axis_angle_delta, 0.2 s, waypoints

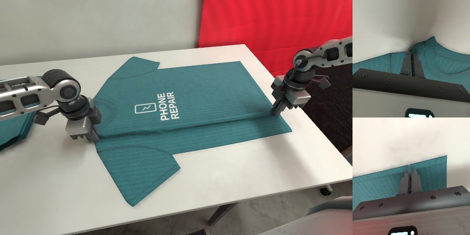R 409 -480 819, 0 0 -100, -99 11 0, 4. L 476 145 818, 0 0 -100, 99 -11 0, 4. Base. Head -16 50. Camera 114 -21 1275, 62 -18 -77, -28 -96 0

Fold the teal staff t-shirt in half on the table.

right position: 0.5 -0.1 1.3; gripper: 0.3
left position: 0.5 0.0 1.3; gripper: 0.4
base: 0.0 0.0 0.0
